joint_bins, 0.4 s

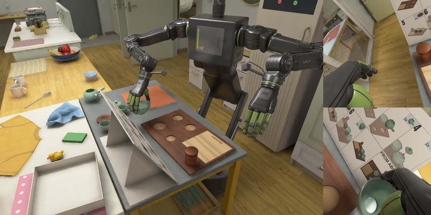R joints 74 41 -87 106 43 -69 67, 525 -126 874, -1 1 -100, 99 10 -1, 96, tips 15 -11 123, 22 104 125, 4 99 126, -13 99 122, -28 99 105. L joints 73 79 -68 105 71 -63 30, 498 405 977, 0 0 -100, -100 -1 0, 96, tips 15 12 123, 21 -104 125, 4 -106 126, -12 -107 122, -28 -104 102. Torso joints 404. Base. Camera 1184 562 1444, -65 -55 -52, -63 78 -3

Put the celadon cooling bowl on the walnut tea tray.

129 69 127 99 120 106 148 217 128 128 128 128 128 128 128 128 128 128 128 128 128 128 128 128 128 128 128 128 128 128 255 128 128 128 128 128 128 128 128 128 128 128 128 128 128 128 129 128 128 128
